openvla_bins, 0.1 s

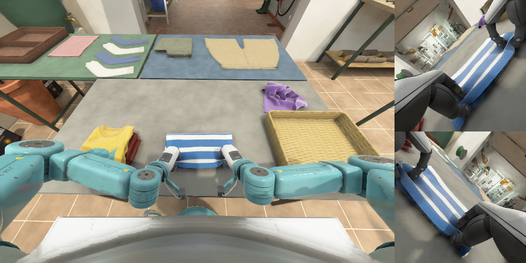R 109 116 535, -3 41 91, -17 -90 40, 12, tips 16 33 126, 21 59 127, 4 61 126. L -86 122 531, 3 42 91, -17 90 -41, 16, tips 16 -28 125, 21 -59 127, 4 -61 126. Base. Head 0 56. Camera 1330, 0 -56 -83

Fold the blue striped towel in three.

128 127 128 128 128 128 0 128 129 128 128 126 128 128 129 128 128 127 128 128 128 128 0 128 130 128 128 128 128 128 129 128 128 128 128 128 128
